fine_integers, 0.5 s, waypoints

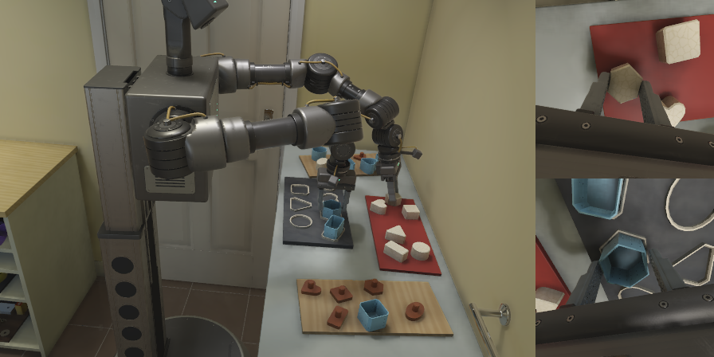R 490 66 910, -1 0 -100, -100 6 1, 64. L 711 166 903, 25 -11 -96, -41 -91 0, 42. Base. Camera 233 -1112 1647, 4 88 -48, 100 -2 5
49012,6643,90995,21476,-22905,-98,6449,71057,16562,90319,29868,-6419,4101,4169,0,0,0

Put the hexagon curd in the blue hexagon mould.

50712,4659,94286,22370,-21974,50,6449,68568,15578,96431,29848,-6472,4209,4146,2,0,7
